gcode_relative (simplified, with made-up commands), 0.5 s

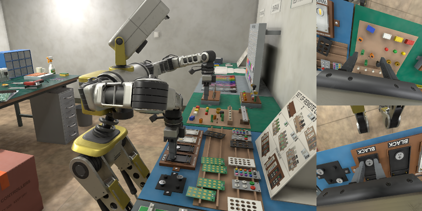R 289 -92 835, 0 0 -100, -7 100 0, 27. L 341 385 944, 0 0 -100, -8 100 0, 63. Base. Camera 518 -908 1300, -32 90 -30, 94 33 -1

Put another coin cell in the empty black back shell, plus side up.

T1 G91 G1 X0.0 Y0.0 Z0.0 A0.0 B0.0 C0.0 S12.8
